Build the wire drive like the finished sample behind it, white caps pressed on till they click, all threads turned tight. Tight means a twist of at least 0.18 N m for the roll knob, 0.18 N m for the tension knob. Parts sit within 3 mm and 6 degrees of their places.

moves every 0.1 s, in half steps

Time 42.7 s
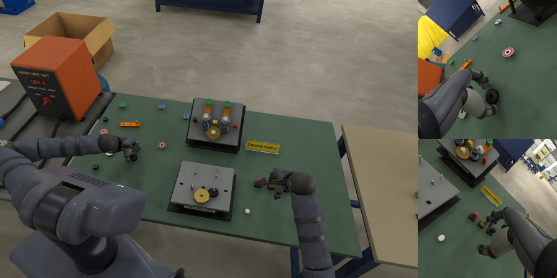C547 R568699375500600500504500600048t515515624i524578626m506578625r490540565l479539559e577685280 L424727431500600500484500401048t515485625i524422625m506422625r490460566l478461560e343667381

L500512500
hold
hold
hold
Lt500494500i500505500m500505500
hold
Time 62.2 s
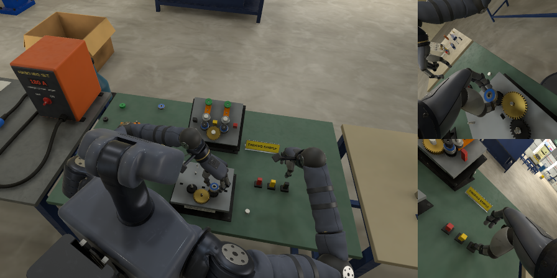C547 R583699398500600500504500600048t515515624i524578626m506578625r490540565l479539559e592684302 L514705380500600500409500540029t516476624i524432625m507432625r490457556l478458551e428688427

L498514500
L498516500
L500516500
L500516500
L500514500
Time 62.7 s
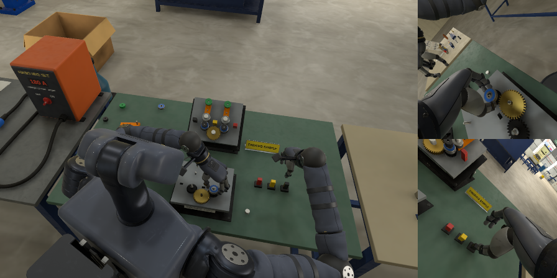C547 R583699398500600500504500600048t515515624i524578626m506578625r490540565l479539559e592684302 L514709381500600500408500540029t516476624i524432625m507432625r490457556l478458551e427690426

L500512500
L500508500
hold
hold
L500500500t501486496i498508498m500506498
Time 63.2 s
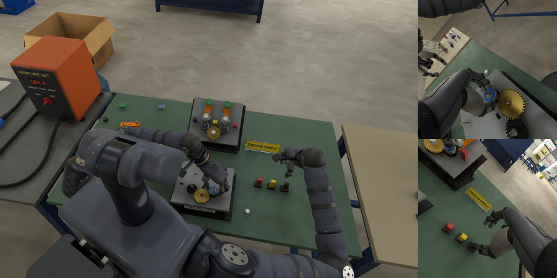C547 R583699398500600500504500600048t515515624i524578626m506578625r490540565l479539559e592684302 L514711380500600500408500540029t516476624i524432625m507432625r490457556l478458551e426691426

Lt500495499i499503499m500502499
Lt500501500i500499500m500499500
Lt500502500i500498500m500498500
Lt500503500i500497500m500497500
Lt500504500i500496500m500496500
Lt500507500i500493500m500493500r500502504l500501504
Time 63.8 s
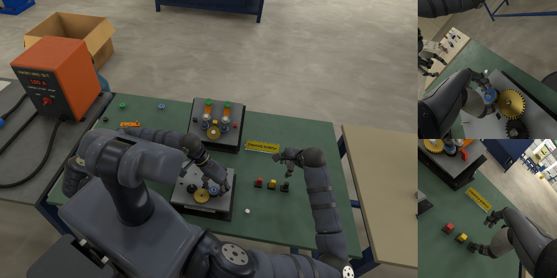C547 R583699399500600500504500600048t515515624i524578626m506578625r490540565l479539559e592684302 L514711381500600500408500540037t516480624i524428625m507428625r490457556l478458551e426691426

Lt500505500m500494500r500501504l500501503
Lr500502507l501502506
Lr500500504l500501503
L500496500r500499503l500500503
L500478500t499500500r500500502l500500502
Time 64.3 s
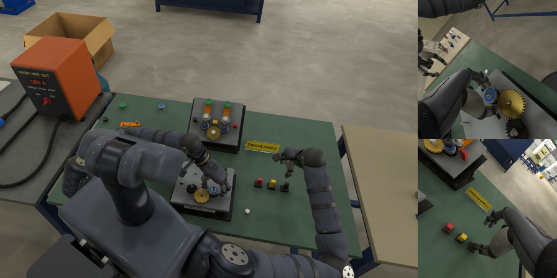C547 R583699399500600500504500600048t515515624i524578626m506578625r490540565l479539559e592684302 L514711381500600500408500540048t516485624i524422625m507422625r490459563l478460557e426691426

L498458502l501501502
L487446515500494500500l501500501
L474446532500488500500r500501501l501500501
L454466555500480500500r500501501
L437490573500472500500
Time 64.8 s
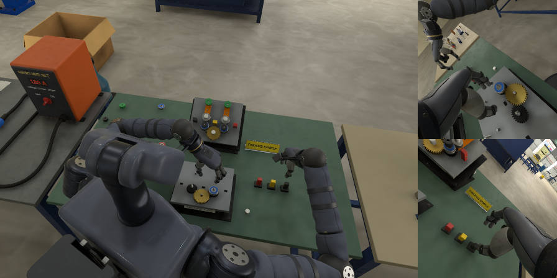C547 R583700398500600500504500600048t515515624i524578626m506578625r490540565l479539559e592684302 L507700389500600500404500530048t515485624i524422625m507422625r490460565l479461559e421684429

L430508583500468500500r500500501
L432514583500468500500e389486486
L432516581500470500500e390480480
L434516581500470500500e396476473
L432516583500468502500
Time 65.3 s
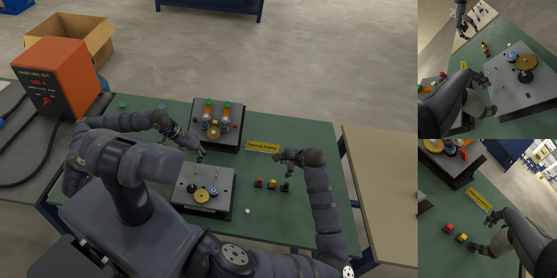C547 R583699399500600500504500600048t515515624i524578626m506578625r490540565l479539559e592684302 L488703411501600500400501501048t515485624i524422625m507422625r490460566l479461559e391680425

L432518585500468502500
L432518583500468500500
L434516583502470500500
L436516585502470500500
L438516587500468500500
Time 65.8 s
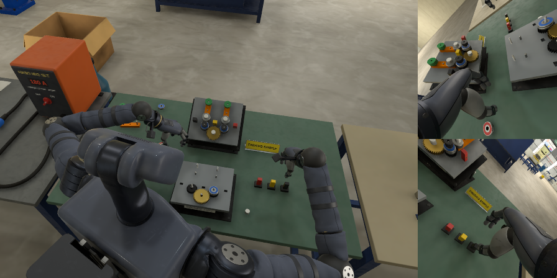C547 R583699398500600500504500600048t515515624i524578626m506578625r490540565l479539559e592684302 L470708434500600500404500472048t515485624i524422625m507422625r490460566l479461559e371672415

L444516592500468500500
L453518596500468500500
L461518599500468502500
L467516601500468502500
L471516602502470500500
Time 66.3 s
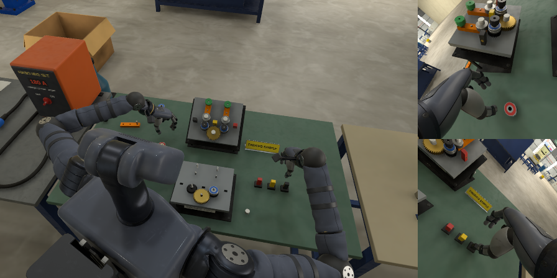C547 R583699399500600500504500600048t515515624i524578626m506578625r490540565l479539559e592684302 L459712461500600499416500445048t515485624i524422625m507422625r490460566l479461559e367670412

L473516604502470500500
L475516604502468500500
L477516602500468500500
L477516604502468500500
L475516604502468502500
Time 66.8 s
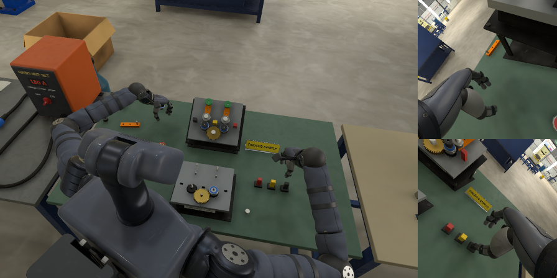C547 R583699399500600500504500600048t515515624i524578626m506578625r490540565l479539559e592684302 L452717489501600499436500423048t515485624i524422625m507422625r490460566l479461559e375675417

L475516604502468502500e550512528
L477514602502470502500e554506530
L481514594502472500500
L482512582502476500500
L485510567502484502500
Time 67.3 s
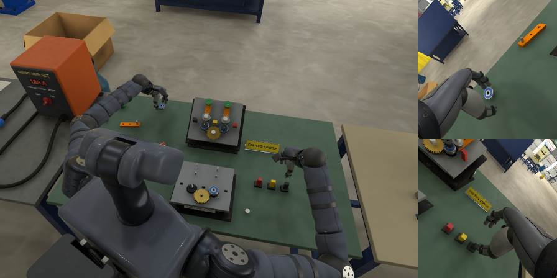C547 R583699399500600500504500600048t515515624i524578626m506578625r490540565l479539559e592684302 L446721513501600499457499410048t515485624i524422625m507422625r490460566l479461559e390678425

L490506553502490502500
L496502528
hold
L502498500
hold
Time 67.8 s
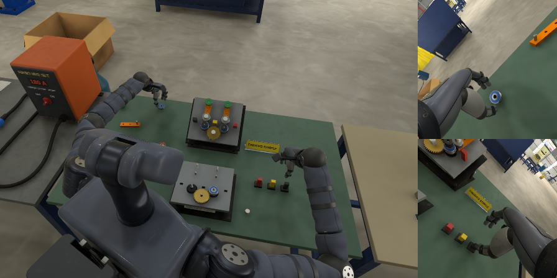C547 R583699398500600500504500600048t515515624i524578626m506578625r490540565l479539559e592684302 L445721518500600500459500409048t515485624i524422625m507422625r490460566l479461559e396677427

L500502500
L500514502
L500524502
L502528502
L500528500
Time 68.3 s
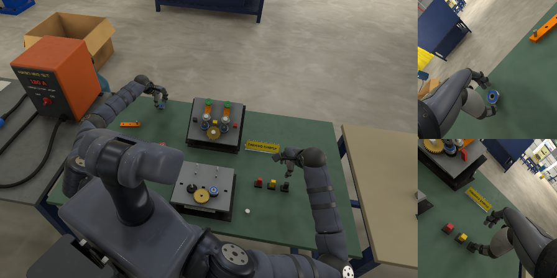C547 R583699399500600500504500600048t515515624i524578626m506578625r490540565l479539559e592684302 L445725519500600500459500409048t515485624i524422625m507422625r490460566l479461559e397679427

L500524500
L500516500
L500508500
hold
hold
Lt500495500i500505500m500504500
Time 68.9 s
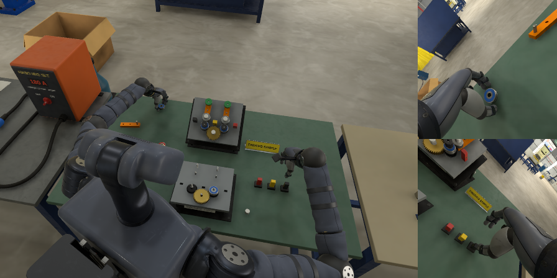C547 R583699398500600500504500600048t515515624i524578626m506578625r490540565l479539559e592684302 L445729519500600500459500409048t515485624i524422625m507422625r490460566l479461559e397680427

hold
Lt500495500i500505500m500504500
Lt500495500i500504500m500504500
Li500504500m500504500
Lt500495500i500504501m500504501
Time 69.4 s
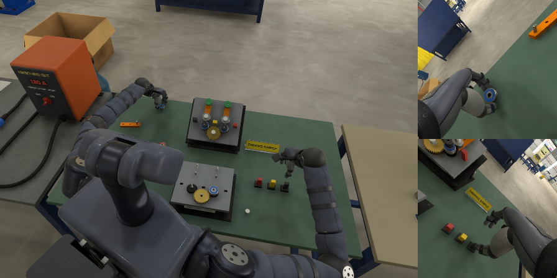C547 R583699398500600500504500600048t515515624i524578626m506578625r490540565l479539559e592684302 L445729519500600500459500409036t515480625i524429625m507428625r490460566l479461559e397680427

Lt500495500i500505500m500504501
Lt500498500i499500500m500505500
Lt500500499m500506500
Lt501492499i499506499m500503499r500500499
Lt501483496i499510498m499505497r500500497l500500498
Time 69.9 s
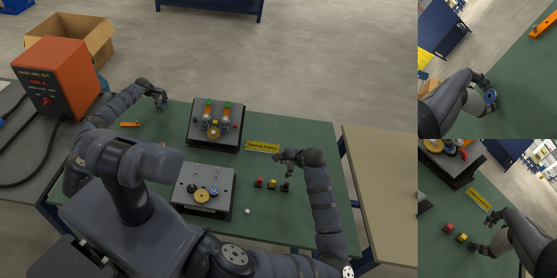C547 R583699398500600500504500600048t515515624i524578626m506578625r490540565l479539559e592684302 L445729519500600500459500409031t515478625i523432626m507433626r490460566l479461559e397680427

Lt502477494i499511497m499507496
L500494500t502480495m500507497r500500497l501500497
L500482500r500500497
L500470500r500500497l501499498
L500460500r500500497l500500498
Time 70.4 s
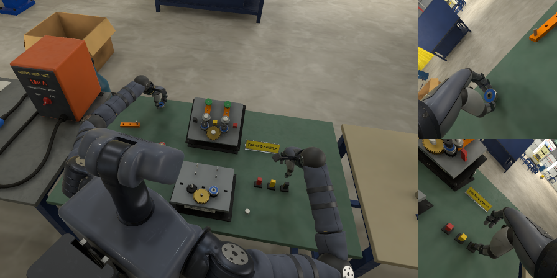C547 R583699399500600500504500600048t515515624i524578626m506578625r490540565l479539559e592684302 L445725519500600500459500409029t515477624i524432625m507433625r490460561l479460555e397679427

L500464500t502480495m499508498r500500497l500500498
Ll500500498
Li499511497r500499498l500499498
hold
hold
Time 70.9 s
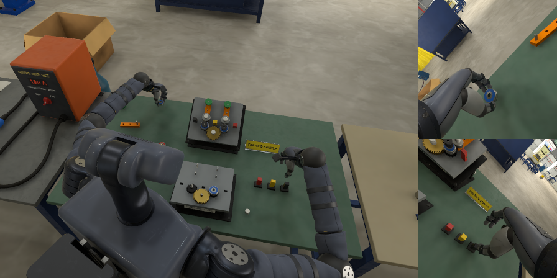C547 R583699399500600500504500600048t515515624i524578626m506578625r490540565l479539559e592684302 L445722519500600500459500409029t515476624i524432625m506433625r491459558l479460552e396678427

R500494498 L500494500r499499499l500499499
R500482498e500482500 L500480500e498478500
R500466500e500464500 L500462500e498462500
R500454500e500456502 L500450498r500499499l500499499e498454500
R500452498e500458502 L502452498e500458500
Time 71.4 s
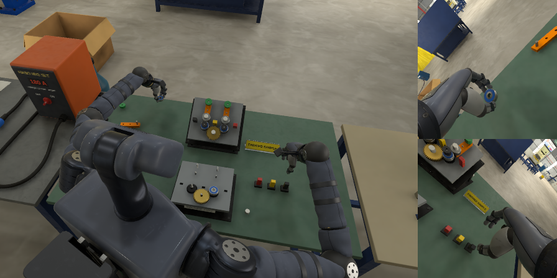C547 R583691399500600500504500600048t515515624i524578626m506578625r490540565l479539559e592678303 L445714519500600500459500409029t515476624i524432625m506433625r490458556l478458551e396671427

R500458500e500460500 L500458500e500460500
R500474500e498466496 L500474500e502466498
hold
hold
L500500500
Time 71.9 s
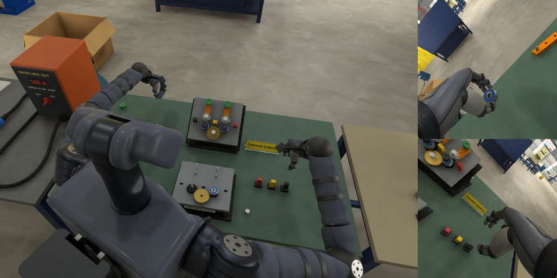C547 R583687398500600500504500600048t515515624i524578626m506578625r490540565l479539559e592672302 L445710519500600500459500409029t515476624i524432625m506433625r490458556l478458551e396665427

hold
hold
B497500500
B487500500
B471500500
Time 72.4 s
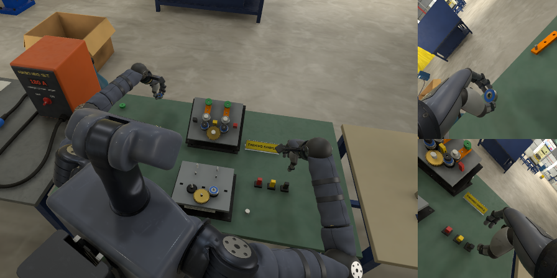C547 R582688397500600500504500600048t515515624i524578626m506578625r490540565l479539559e591672300 L445710518500600500459500409029t515476624i524432625m506433625r490458556l478458551e395665426

B457500501
L493488488502500498500 B450500501
B450500501
B458500501
B473500500
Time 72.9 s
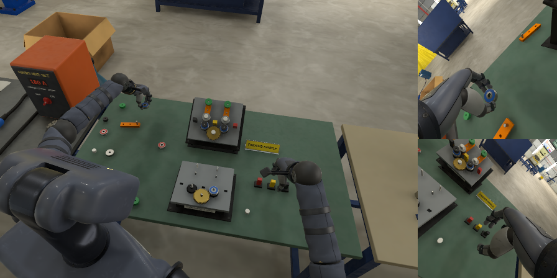C547 R567686374501600501504499600048t515515624i524578626m506578625r490540565l479539559e578672280 L429708494501600501460501409029t515476624i524432625m506433625r490458556l478458551e382665405

hold
R507506510
hold
hold
Li498512497m501508497r500499500
